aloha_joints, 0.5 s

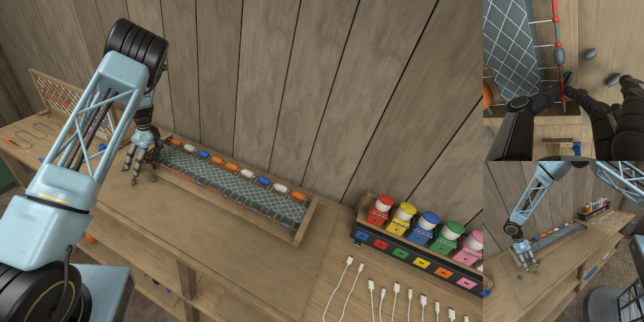R joints 16 57 29 89 -39 43 -112, 810 39 75, 3 -2 -100, -80 59 -4, 2, tips 0 -15 175, 30 106 170, 0 10 177, -30 109 169. Torso joints 604. Base. Camera -111 -324 878, 76 -4 -65, 1 -100 7
[0.279, 1.000, 0.513, 1.552, -0.687, 0.746, -1.962, 0.01, 0.000, -0.015, 0.175, 0.030, 0.106, 0.170, 0.000, 0.010, 0.177, -0.030, 0.109, 0.169, 0.604, 0.000, 0.000, 0.000]

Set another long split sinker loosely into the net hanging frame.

[0.288, 0.978, 0.524, 1.557, -0.675, 0.765, -1.970, 0.07, 0.000, -0.021, 0.175, 0.030, 0.116, 0.165, 0.000, 0.016, 0.177, -0.030, 0.117, 0.163, 0.604, 0.000, 0.000, 0.000]
